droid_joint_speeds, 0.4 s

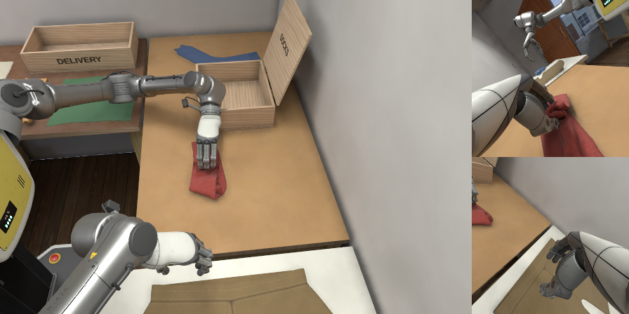R joints 101 80 -85 121 -101 63 -120, 541 -199 976, 0 0 -100, 99 17 0, 54, tips 13 16 134, 25 85 136, 7 86 135, -11 86 131. L joints 39 50 -20 97 115 -80 -56, 597 193 840, -4 -40 -91, 9 91 -40, 26, tips 15 -29 134, 25 -72 136, 7 -72 135, -11 -71 132. Torso joints 588. Base. Camera 621 -522 1697, 7 65 -76, 100 -9 1

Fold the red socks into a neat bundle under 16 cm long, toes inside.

[0.00, 0.00, 0.00, 0.00, 0.00, 0.00, 0.00, 0.49, 0.000, 0.000, 0.000, 0.000, 0.000, 0.000, 0.000, 0.000, 0.000, 0.000, 0.000, 0.000, 0.00, 0.01, 0.01, 0.00, 0.01, -0.01, 0.01, 0.68, 0.000, 0.004, -0.001, 0.000, 0.001, 0.000, 0.000, -0.002, -0.001, 0.000, -0.010, 0.000, 0.000, 0.000, 0.000, 0.000]
